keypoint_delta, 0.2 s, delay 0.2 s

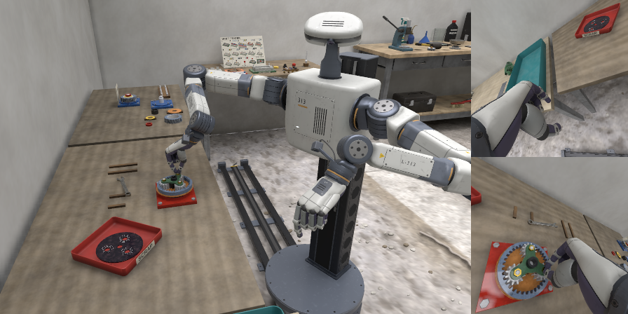R -223 622 1173, 0 100 -1, -95 1 30, 0, tips 14 41 123, 17 53 124, 7 44 64, -10 41 57, -21 41 52. L 181 543 714, 0 100 0, 84 0 54, 32, tips 15 -14 124, 15 -79 126, 6 -43 74, -9 -40 66, -21 -39 60. Base. Camera 705, 0 44 90, 100 1 0

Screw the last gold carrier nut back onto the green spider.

R501507499488500490513500516t501506498i501495498m500501499r499503498l500501498 L498500500505500502497500497t500501500i500500500m500500500r500500500l500500500 B500500500
